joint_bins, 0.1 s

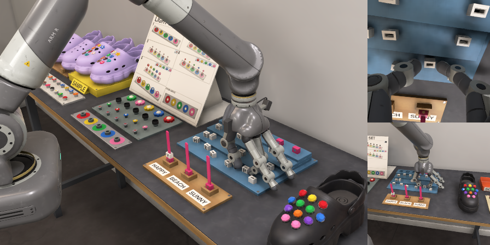R joints -10 35 -10 100 -5 54 44, 617 22 23, 0 1 -100, 46 -89 -1, 23, tips 0 -24 176, 30 124 157, 0 23 178, -30 122 159. Torso joints 693. Base. Camera 277 -920 666, 18 87 -45, 97 -23 -7

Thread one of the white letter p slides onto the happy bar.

128 128 128 128 128 128 128 25 128 129 128 128 128 128 128 128 128 128 128 128 128 128 128 128
